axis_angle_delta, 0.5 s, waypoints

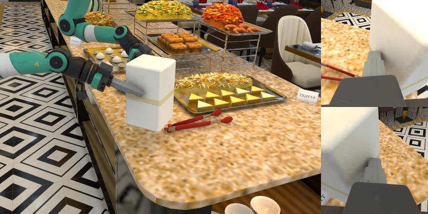R 296 -44 988, 83 42 -37, 38 -91 -16, 0. L 297 101 988, 83 -41 -37, -37 -91 17, 0. Base. Camera 687 -776 1359, -36 82 -45, 90 42 5

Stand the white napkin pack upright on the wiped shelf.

right position: -0.1 0.3 0.1; rotation: 0.63 -0.29 0.72 0.7; gripper: 0.0
left position: -0.2 -0.3 0.0; rotation: -0.52 0.26 -0.82 0.7; gripper: 0.0
base: -4.8 0.0 0.2
